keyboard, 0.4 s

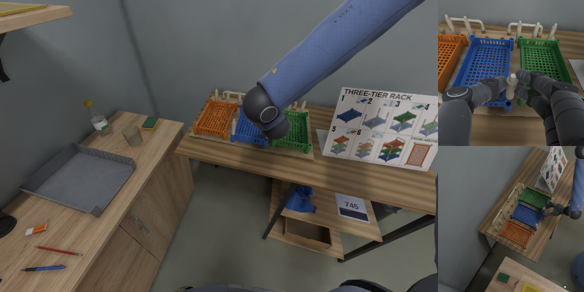R 213 474 582, 23 60 77, 96 -1 -27, 10, tips 0 -17 176, 15 16 177, -15 16 178. Base. Camera 629, 0 72 69, 100 0 0

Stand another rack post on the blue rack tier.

> a2 f3 s2 k1 x10
